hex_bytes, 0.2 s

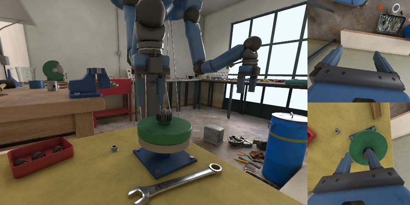R -10 77 394, 0 100 0, 94 0 35, 49. L 477 86 732, 0 100 0, 88 0 48, 94. Base. Camera 248, 0 20 98, 100 -1 0

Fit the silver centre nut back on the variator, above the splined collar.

8AD71987E7FA7F5657B03800800800800800800000800800800
